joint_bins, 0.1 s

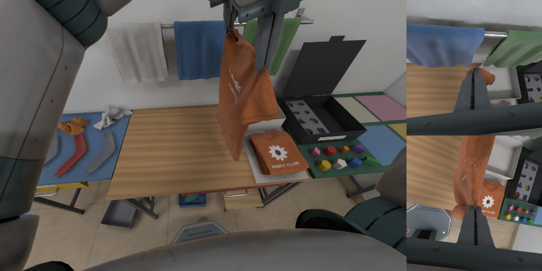R joints 138 37 -98 121 121 -102 77, 442 -207 521, 19 -24 -95, 4 -97 25, 3. L joints 110 -6 -78 68 76 -85 -101, 708 -203 523, 54 -21 -81, 0 -97 25, 3. Torso joints 748. Base. Camera 130 -15 686, 60 -10 -79, -17 -99 0

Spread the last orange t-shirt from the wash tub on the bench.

128 128 128 128 128 128 128 0 128 128 128 128 128 128 128 5 128 128 128 128
